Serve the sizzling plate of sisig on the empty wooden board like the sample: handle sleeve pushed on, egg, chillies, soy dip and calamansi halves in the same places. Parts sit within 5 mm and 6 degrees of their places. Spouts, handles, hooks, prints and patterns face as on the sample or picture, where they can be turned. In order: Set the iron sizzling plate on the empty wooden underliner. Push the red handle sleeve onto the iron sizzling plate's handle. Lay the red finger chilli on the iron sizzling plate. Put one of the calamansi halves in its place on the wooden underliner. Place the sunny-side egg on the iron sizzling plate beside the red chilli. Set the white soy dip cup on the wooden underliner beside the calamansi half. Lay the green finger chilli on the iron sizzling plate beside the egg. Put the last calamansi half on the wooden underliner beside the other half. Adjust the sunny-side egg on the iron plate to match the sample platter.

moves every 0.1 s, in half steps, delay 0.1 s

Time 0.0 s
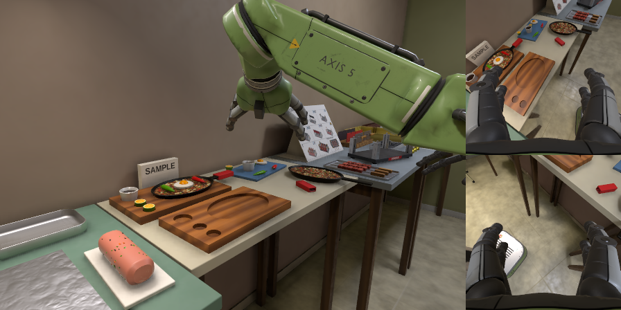C514 R649561439425565490483495598126t518426647i518574647m482574647r482426647e658506380 L520520397515558580597509476126t518574647i518426647m482426647r482574647e573510310

R501498498 L501498498
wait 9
E506510
E520532
E535557
E542568
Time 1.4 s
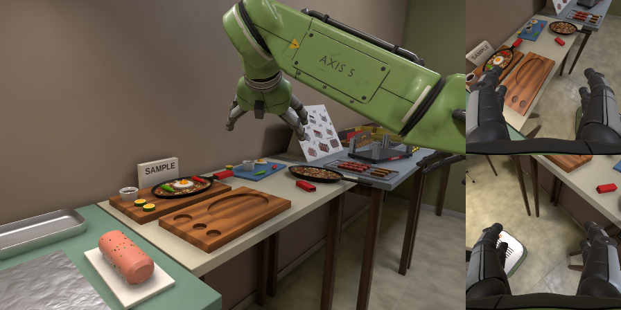C514 R649561439425565490483495598126t518426647i518574647m482574647r482426647e658506380 L520520397515558580597509476126t518574647i518426647m482426647r482574647e573510310

E535555
hold
hold
hold
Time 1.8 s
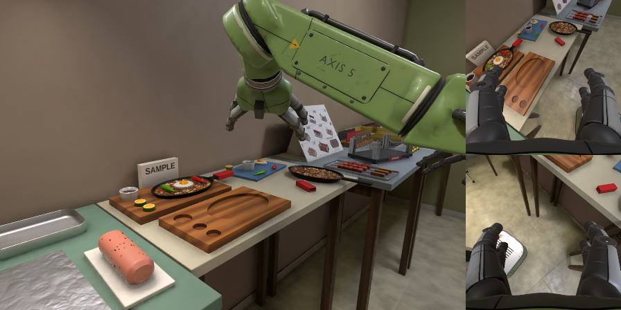C514 R649561439425565490483495598126t518426647i518574647m482574647r482426647e658506380 L520520397515558580597509476126t518574647i518426647m482426647r482574647e573510310

hold
hold
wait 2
B503499498
B510498494
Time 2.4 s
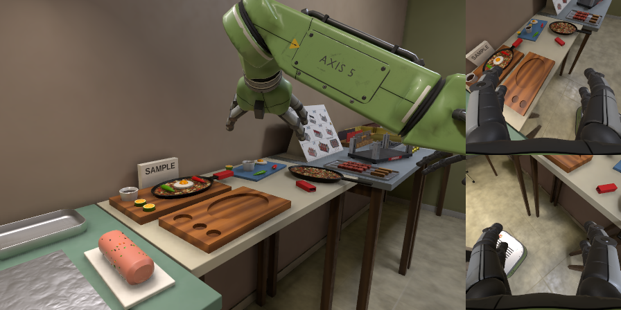C514 R649561439425565490483495598126t518426647i518574647m482574647r482426647e658506380 L520520397515558580597509476126t518574647i518426647m482426647r482574647e573510310

B519496488
B528493482
B537491477
B545489473
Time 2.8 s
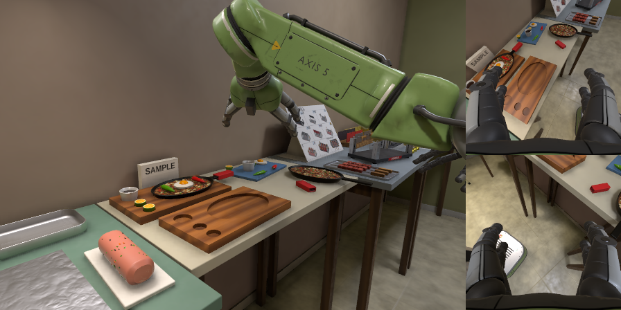C514 R648560444424565494488495599126t518426647i518574647m482574647r482426647e654506384 L517520407518558580596509472126t518574647i518426647m482426647r482574647e567510317

B550488470
L499502502 B553487467
B555486465
B555486465
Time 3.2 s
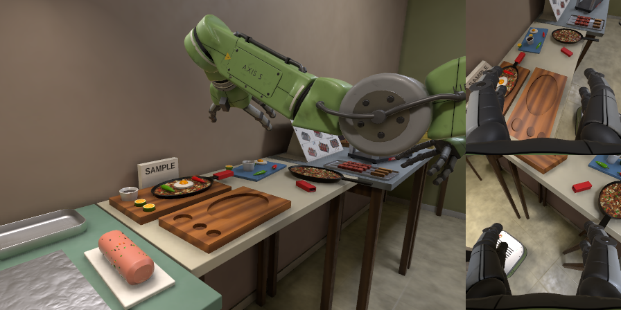C514 R641561460424565501497495600126t518426647i518574647m482574647r482426647e643506398 L507521436526558577592509463126t518574647i518426647m482426647r482574647e551510339

B554487466
R504500498 B550488468
B545489472
B539490476
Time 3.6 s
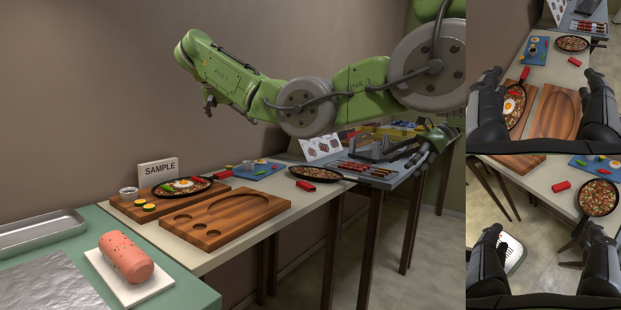C514 R638561476424565508507495600126t518426647i518574647m482574647r482426647e633506415 L502521465533558574588509454126t518574647i518426647m482426647r482574647e536510365

B531493481
B522495486
B513497492
hold
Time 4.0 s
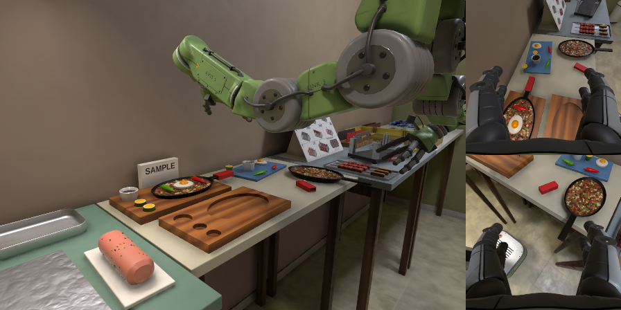C514 R636561485425565512512495599126t518426647i518574647m482574647r482426647e628506425 L500521482537558572586509449126t518574647i518426647m482426647r482574647e528510381

hold
hold
hold
hold
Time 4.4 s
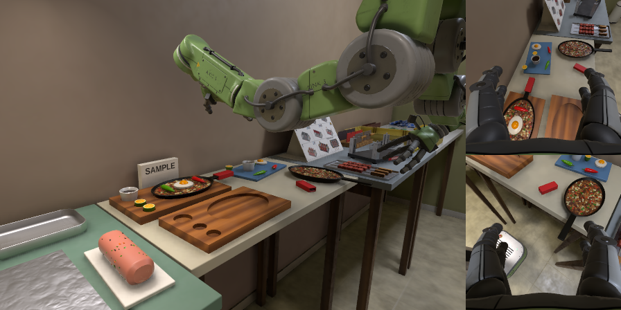C514 R637561484425565512512495599126t518426647i518574647m482574647r482426647e628506426 L501520481537558573586509449126t518574647i518426647m482426647r482574647e527510383

hold
hold
hold
hold
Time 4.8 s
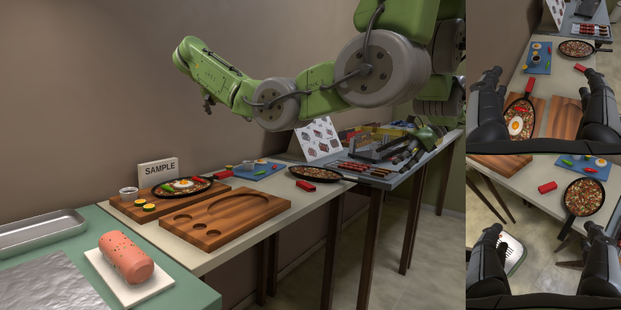C514 R636561485425565512512495599126t518426647i518574647m482574647r482426647e628506426 L500521482537558572586508449126t518574647i518426647m482426647r482574647e527510383

hold
R495502506500492496500t500504500i500496500m500496500r500504500 L498504490t500495500i500505500m500505500r500495500
R487506518499482493500t500510500i500490500m500490500r500510500e509518513 L495512482t500490500i500510500m500510500r500490500e499500497
R484508523500468487500t500512500i500489500m500489500r500511500 L493522474t500488500i500512500m500512500r500488500e503510486
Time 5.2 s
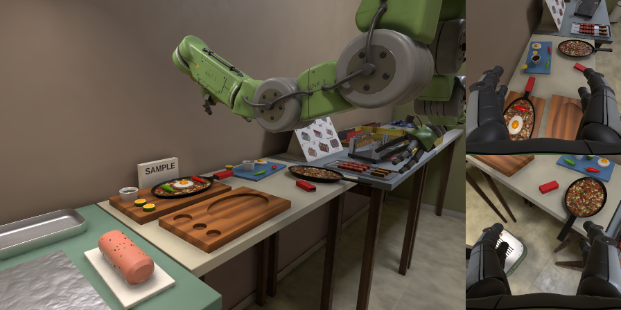C514 R636561485425566511510495599126t518427647i518573647m482573647r482427647e628507426 L500521481537558573586509449126t518573647i518427647m482427647r482573647e527510383

R484506523501458480500t500510500i500489500m500489500r500511500 L492528467497500501500t500490500i500511500m500511500r500489500
R485504522502450479500t500507500i500489500m500489500r500511500 L489532459495502502500t500493500i500511500m500511500r500489500
R487502518504446478500t500505500i500489500m500489500r500511500e508488538 L486538451494504504500t500495500i500511500m500511500r500489500e501502489
R488502516506444478500t500505500i500489500m500489500r500511500e503490535 L484544446491506505500t500495500i500511500m500511500r500489500e501508480
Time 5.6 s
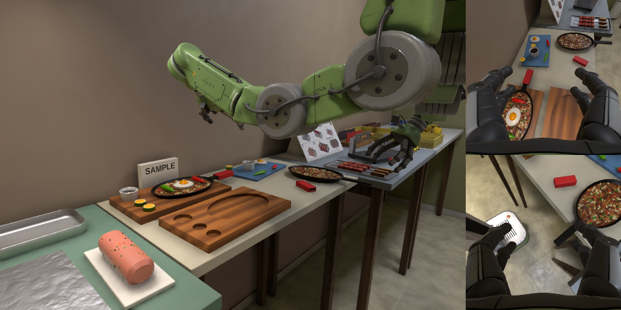C514 R633563490434575490480496598101t518441647i518558647m482558647r482442647e631506433 L498527474537560571585508449100t518559647i518442647m482442647r482558647e528512379

R486504515508444479500t500506500i500489499m500489499r500511499 L483544445489506504500t500494500i500511500m500511500r500489500e500508482
R485506517511442483500t500507500i500489495m500489495r500511495 L483544445487506503500t500493500i500511500m500511500r500489500e498508486
R485504517511442487500t500508500i500488489m500488489r500512489 L484544447487506505500t500492500i500512500m500512500r500488500
R486504515510442489500t500509498i500488485m500488485r500512485e490494529 L484544447487506505500t500491500i500512500m500512500r500488500
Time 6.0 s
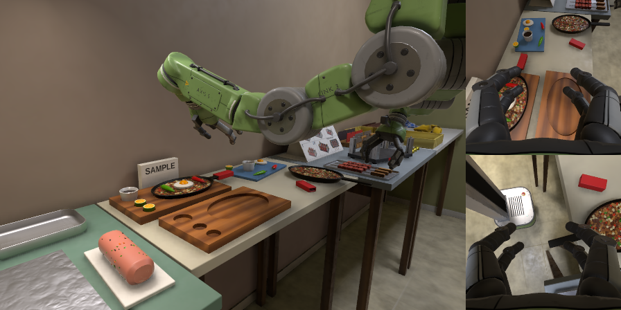C514 R630565494458585468436497577075t518450647i518541644m482541644r482459644e631503440 L494538461538567564583506444076t518550647i518458647m482458647r482542647e528514375

R486506515509440491500t500509494i500494491m500494491r500506491e489496528 L484544446487506505500t500491500i500510500m500510500r500490500
R486506515505440494500t500509491i500497494m500497494r500503494 L484544446488506507500t500491500i500505500m500505500r500495500
R486506515504440497500t500509488i500498498m500498498r500502498 L484544446488506507500t500490500i500503500m500503500r500497500
R485506517500440500500t500510493i500497499m500497499r500503499 L484546446488506505500t500497499i500506499m500506499r500494499
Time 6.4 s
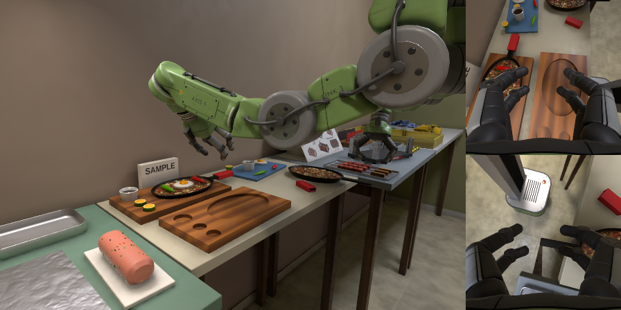C514 R627566497477588459411498546055t518461641i518532632m482532632r482468632e629501447 L491546452538573557580505440056t518540647i518468647m482468647r482532647e529515372

R485506517497440501500t500511499i500487495m500487495r500513495e483492539 L484544446488506505500t500488497i500521494m500521494r500479494
R485508517494440499500t500498501i500500499m500500499r500500499e479496539 L484544446488504507500t500496500i500500499m500500499r500500499
R484508514492440498500t500498496i500503501m500503501r500497501e476500539 L486544446488504507500t500491499i500507498m500507498r500493498e503506495
R486506515488440496500t500498495r500494502 L484544446488506507500t500501502i500489503m500489503r500511503e500508491
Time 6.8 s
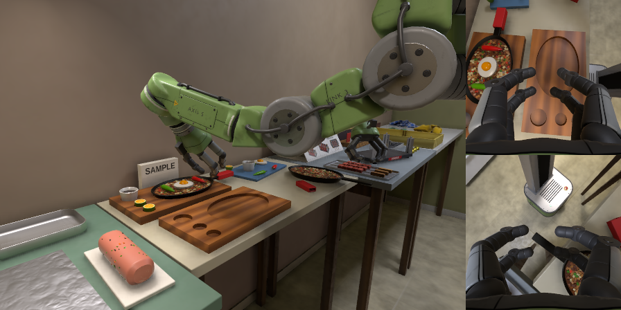C514 R625568501498587451400499502037t518471636i518524629m482524629r482476629e625499455 L487557440537579549578503437033t518529645i518480644m482480644r482520644e529518369

R486508515487440496500t500501496i500503501m500503501e470502539 L484544446488506505500t500502501e497504496
R485508513485442495500 L484544447488504505500
R485508513484444492500 L485542450490504506500
R484508514484444488500 L487538454494502504500i500499500m500499500r500501500
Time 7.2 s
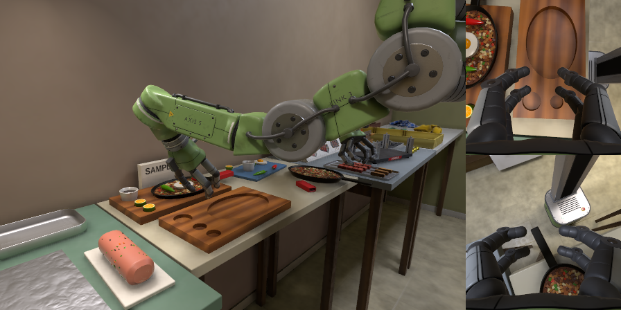C514 R622570505527580447411499453045t518469630i518530631m482530631r482470631e619498464 L483568427535585540575501434044t518530647i518470647m482470647r482530647e529519366

R481512515487446487500 L491530460496502503500
R480516519489456490500 L494524468
R480518522493470492500 L494518475
R488516516497484496500 L496510485
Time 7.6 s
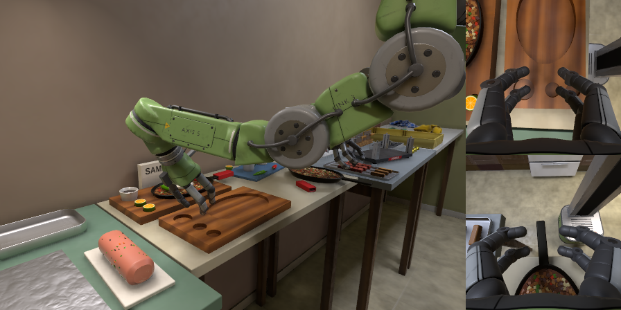C514 R618573509552572453434499425045t518469630i518530631m482530631r482470631e610499470 L481574419534586537574500433045t518530647i518469647m482469647r482531647e530521364

R493512510 L499504493
R498506504502500501500 L502500496
R501502498 L502500496
R501500498
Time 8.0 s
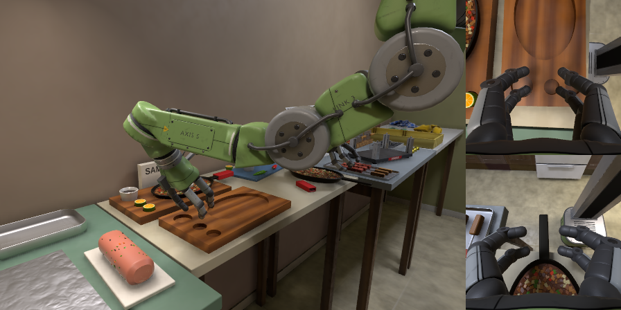C514 R617576511555571455437500422045t518469630i518530631m482530631r482470631e607501473 L480576418534586537574500433045t518530647i518469647m482469647r482531647e530522363

hold
hold
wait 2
L501498498
R504498496 L502496496
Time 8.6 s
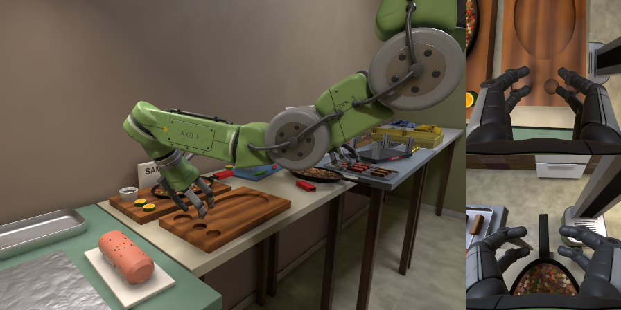C514 R617576512555571455437500423045t518469630i518530631m482530631r482470631e607501472 L480576418534586537574500433045t518530647i518469647m482469647r482531647e530522363

hold
R502498496
hold
hold
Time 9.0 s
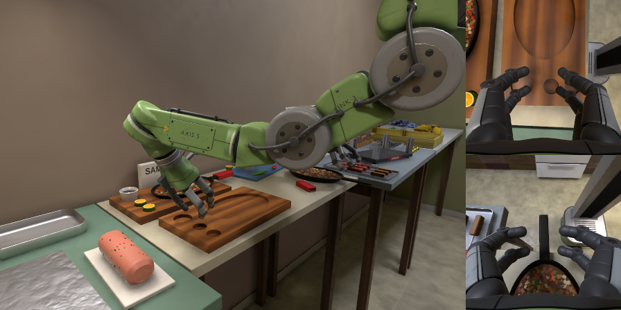C514 R617576511555571455437500423045t518469630i518530631m482530631r482470631e607501472 L480575418534586537574500433045t518530647i518469647m482469647r482531647e530522363

R506514492t500505500i500497500m500497500r500503500 Lt500497500i500503500m500503500r500497500
R511530487t500507500i500495500m500495500r500505500e504536491 Lt500491500i500509500m500509500r500491500e497498501
R514544485i500495500m500495500r500505500 Lt500487500i500512500m500512500r500488500
R514546485500500500500t500503500i500495500m500495500r500505500 Lt500488500i500513500m500513500r500487500
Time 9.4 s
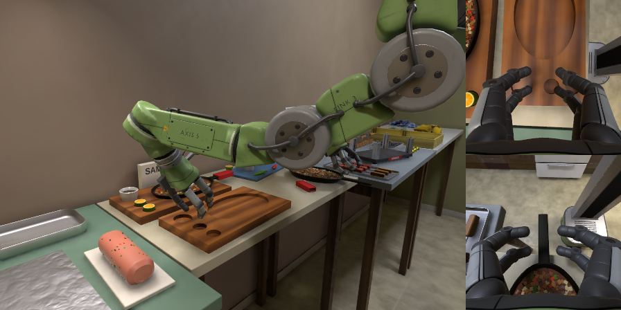C514 R618580510555571455437500423037t518475630i518527631m482527631r482473630e608505471 L480576418534586537574500433034t518524647i518475647m482475647r482525647e530521363

R513538487 Lt500495498i500507498m500507498r500493498
R510528489t500499500i500496499m500496499r500503499 Lt500486494i500521491m500521491r500479491
R505518494t500505497i500489495m500489495r500511495 Lt500498499i500503499m500503499r500497499
R504512496t500499500i500499500m500499500r500501500 Lt500491497i500513495m500513495r500487495
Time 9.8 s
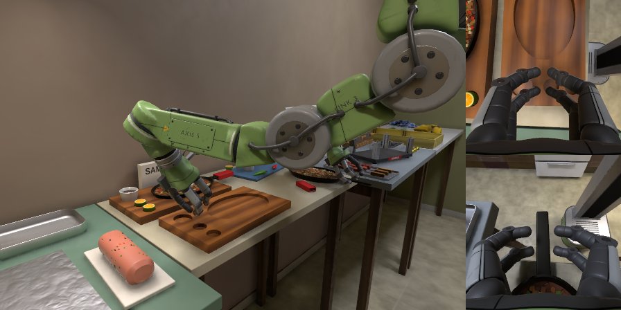C514 R621588508555570455437500423030t518476630i518522630m482522630r482478630e609511469 L480575418534586537574500433002t518510643i518492642m482492642r482508642e530521363

Rt500503499i500495498m500495498r500505498 Lt500505503i500493504m500493504r500507504
R502502496t500499502i500505503m500505503r500494503 Lt500498500i500503500m500503500r500497500
Ri500504502m500504502r500496502 Lt500505503i500492504m500493504r500507504
Lt500504502m500495502r500505502
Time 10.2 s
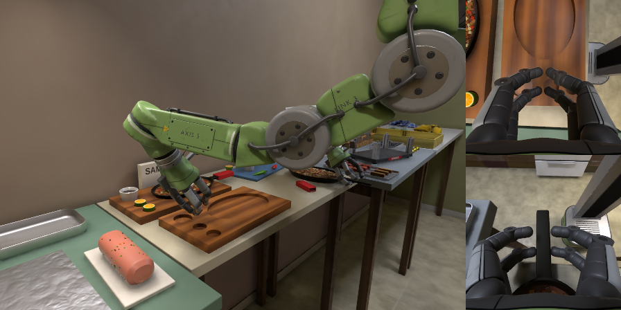C514 R621589507555571455437500423026t518478630i518520630m482520630r482480630e609512469 L480575418534586537574500433002t518510645i518492644m482492644r482508644e530521363

hold
Ri500501500m500501500
Rt500504500i500497500m500497500r500503500
R501500498t500506500i500495500m500495500r500505500
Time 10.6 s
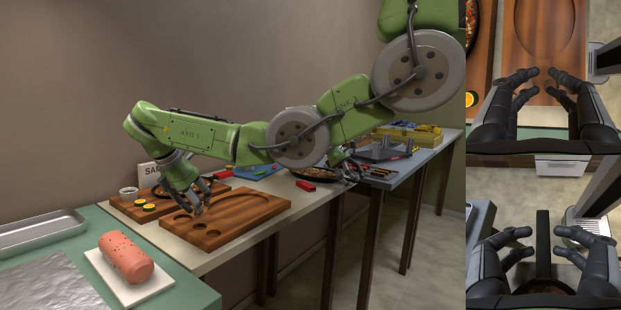C514 R621589507555571455437500423029t518477631i518522631m482523631r482477631e609512469 L480575418534586537574500433012t518514647i518486647m482486646r482514646e530521363

R501502498i500495500m500495500r500505500
Rt500503500i500495500m500495500r500505500
Rt500502500i500495500m500495500r500505500
Rt500502500i500495500m500495500r500505500
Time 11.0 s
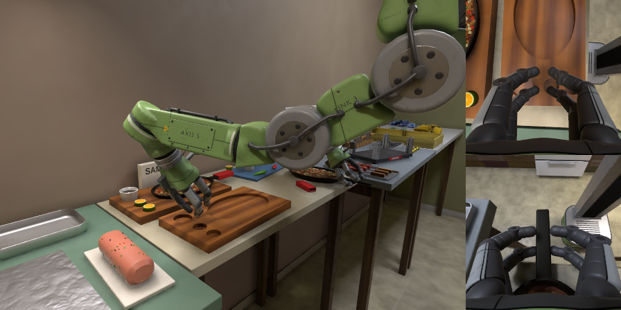C514 R621590507555571455437500423017t518483631i518517631m482517631r482483631e609513469 L480575418534586537574500433013t518515647i518486647m482486646r482514646e530521363

Rt500503500i500495500m500495500r500505500
Rt500504500i500495500m500495500r500505500
Rt500504500i500495500m500494500r500506500
Rt500504500i500495500m500494500r500506500
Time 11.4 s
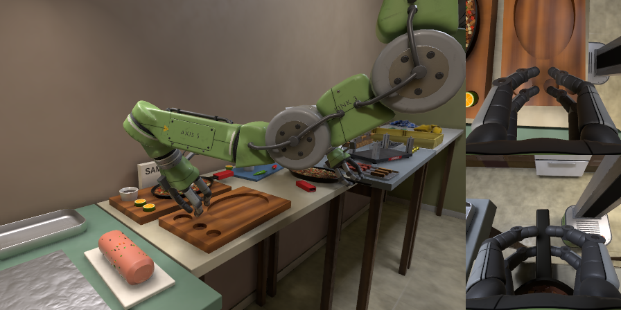C514 R621590507555571455437500423007t518487631i518511631m482512631r482488631e609513469 L480575418534586537574500433013t518515647i518486647m482486646r482514646e530521363

Rt500504500i500495500m500494499r500506499
Rt500504500i500496500m500495499r500506499
Rt500504500m500496499
R501498498t500500499i500499499m500498498r500502498
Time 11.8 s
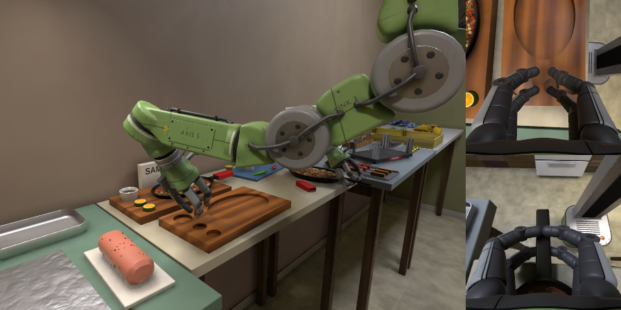C514 R621590507555571455437500423000t518491631i518506631m482507632r482493632e609513469 L480575418534586537574500433013t518515647i518486647m482486646r482514646e530521363

Rt500502498i500495497m500494497r500505497
hold
Rt500504498i500493497m500492496r500508496
Rt500502498i500496498m500495497r500505497
Rt500502499
R501496498 Le497490501
R501486498i500497498
R501474498m500496497
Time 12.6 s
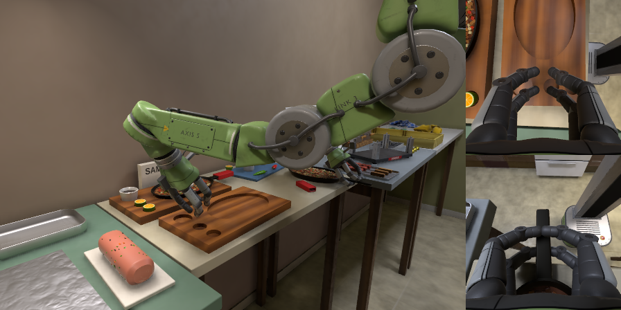C514 R621590507555570455437500423000t518492631i518504631m482506631r482494631e609512469 L480575418534586537574500433013t518515647i518486647m482486646r482514646e530521363

R501462498r500504497
R499456497
R500460496t500502498i500498498
R500470496t500504497i500494496m500492495r500508495
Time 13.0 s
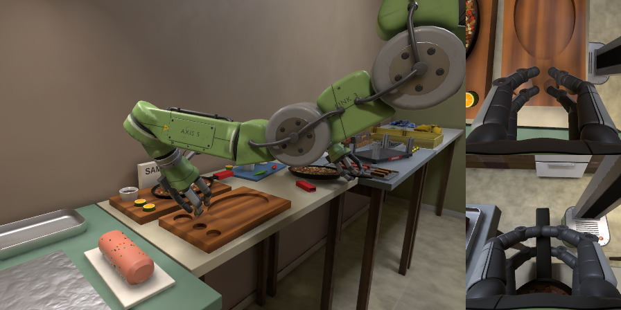C514 R621584508555571455437500423000t518492631i518504630m482506631r482494631e610509468 L480575418534587537574500433013t518515647i518486647m482486646r482514646e530520363

R500478500t500509494i500486490m500484489r500515489
Rt500514491i500479485m500477483r500522483
Rt500516489i500476482m500474479r500526479
Rt500517489i500475481m500474478r500527478
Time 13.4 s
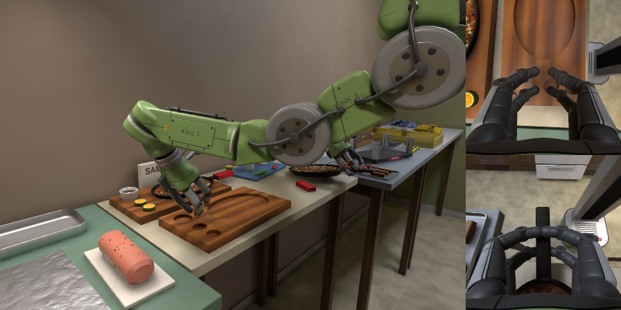C514 R621580507555570455437500423000t518493629i518504629m482505631r482494631e610506468 L480575418534586537574500433013t518515647i518486647m482486646r482514646e530520363

R499496497t500516489i500476481r500526478
R499482497t500509493i500485488m500483485r500517485e501498494
R499464497t500495500i500503497m500502495r500499495e502490492 L499500497
R494446504t500485502i500518501m500516499r500485499e498472499 Le496498503
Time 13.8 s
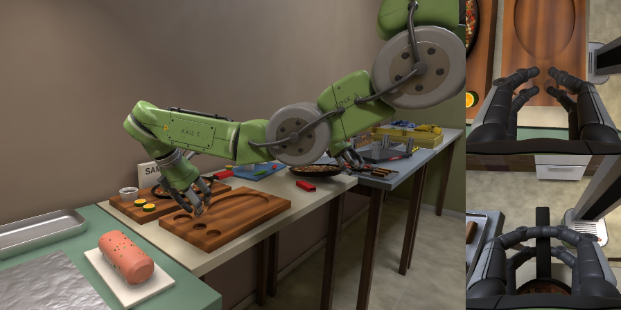C514 R621578507555570455437500423000t518494629i518504629m482505631r482494631e610506468 L480575418534587537574500433013t518515647i518486647m482486646r482514646e530520363

R487444509t500483504i500519503m500519500r500482500e494466508 Le497502501
R480478513504502502500t500483506i500520505m500519500r500482499e490488515 L501498498
R480518514t500488504i500509502m500508500r500490496
R487528509t500492504i500503501m500501500r500496495 L500500500
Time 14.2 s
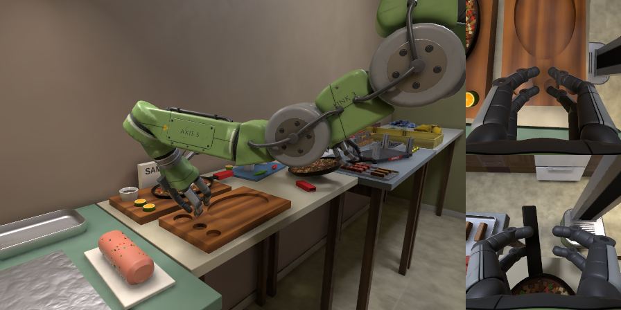C514 R618572509555570454436500423030t519477630i518523630m482524630r482473634e609502469 L480575418534586537574500433013t518515647i518486647m482486646r482514646e530520363

R495514506t500495503i500499500r500500494
R500504500t500501501m500499500r500494498
R501498498t500508498i500494497m500495498r500503498
R500496496t500513496i500487494m500488495r500513496 L501498494500500500500
